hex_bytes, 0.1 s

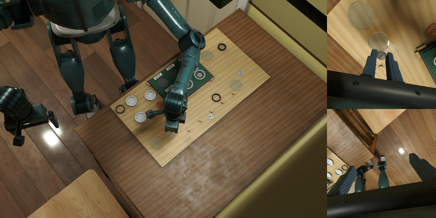R -390 1046 379, 0 100 0, -96 0 -27, 110. L 49 1269 475, 1 100 -1, 14 1 99, 19. Base. Camera 2141, 1 92 40, 100 -1 0

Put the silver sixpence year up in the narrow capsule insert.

8008008008008008000007D78EC8078007FE65CD98800800800
